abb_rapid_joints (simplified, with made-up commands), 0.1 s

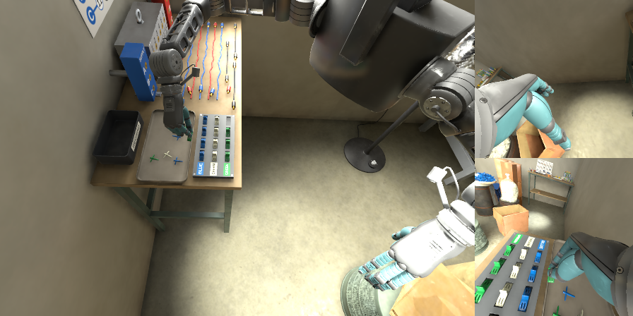R joints 78 60 -85 98 105 -51 -5, 548 -201 67, -22 23 -95, 76 65 -2, 0, tips 15 39 124, 16 52 126, 7 45 64, -10 43 57. L joints -11 70 33 133 69 -87 30, 424 394 187, 0 0 -100, -100 0 0, 96, tips 15 12 123, 21 -106 124, 4 -106 125, -13 -107 122. Torso joints 260. Camera 731 234 700, -35 -36 -87, -78 62 5
T_ROB_R: MoveAbsJ [78.2,59.9,-84.6,97.7,104.8,-51.4,-5.1], v10, fine, tool0;
T_ROB_R: g_MoveTo 0.0;
T_ROB_R: Set_thumb [14.9,39.2,124.1];
T_ROB_R: Set_index [16.5,52.0,125.8];
T_ROB_R: Set_middle [6.6,45.0,64.2];
T_ROB_R: Set_ring [-10.0,42.9,57.1];
T_ROB_L: MoveAbsJ [-11.2,70.0,33.0,132.5,69.0,-86.8,29.9], v10, fine, tool0;
T_ROB_L: g_MoveTo 96.0;
T_ROB_L: Set_thumb [15.0,12.0,123.1];
T_ROB_L: Set_index [21.1,-105.6,124.2];
T_ROB_L: Set_middle [4.0,-106.2,125.3];
T_ROB_L: Set_ring [-12.6,-106.9,121.5];
Set_torso [259.7];

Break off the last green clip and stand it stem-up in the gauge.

T_ROB_R: MoveAbsJ [77.1,67.6,-85.0,108.4,105.6,-49.6,-2.5], v500, fine, tool0;
T_ROB_R: Set_thumb [16.9,48.3,121.2];
T_ROB_R: Set_index [17.5,43.7,122.9];
T_ROB_R: Set_middle [6.6,45.4,62.6];
T_ROB_R: Set_ring [-10.8,43.1,56.3];
T_ROB_L: MoveAbsJ [-11.1,70.1,33.0,132.5,69.0,-86.8,29.9], v10, fine, tool0;
